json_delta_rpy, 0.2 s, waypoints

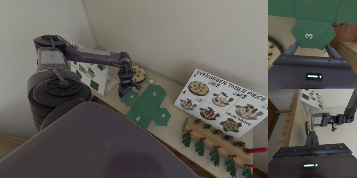R 242 140 99, 42 91 0, 1 0 100, 1. L 344 349 104, -4 -1 -100, -98 -17 4, 98. Base. Camera 106 52 717, 42 40 -82, 69 -72 0

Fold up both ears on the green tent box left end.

{"right": {"position": {"x": 0.1, "y": 0.2, "z": -0.1}, "rotation": {"roll": -0.1, "pitch": 0.0, "yaw": 0.0}, "grip": 0.00}, "left": {"position": {"x": -0.4, "y": -0.2, "z": -0.2}, "rotation": {"roll": 0.0, "pitch": 0.1, "yaw": -0.1}, "grip": 0.87}, "base": {"forward": -0.1, "left": -0.2, "turn_left": 0.0}}
